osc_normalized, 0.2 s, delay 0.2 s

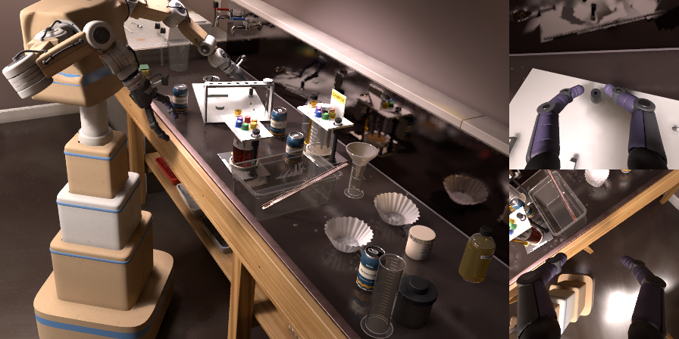R 414 -420 369, 54 17 -82, 3 -98 -18, 84, tips 0 -51 146, 0 50 146. L 482 691 72, 60 47 -65, 61 -79 0, 31, tips 0 24 146, 0 -24 147. Base. Camera 815 -1776 1059, -10 86 -50, 99 15 7

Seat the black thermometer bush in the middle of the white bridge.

[0.000, 0.000, 0.000, 0.000, 0.000, 0.000, -0.34, 0.000, 0.000, 0.000, 0.000, 0.000, 0.000, 0.000, 0.000, 0.000, 0.000, 0.000, 0.000, 0.51, 0.000, 0.000, 0.000, 0.000, 0.000, 0.000, 0.000, 0.000, 0.000]
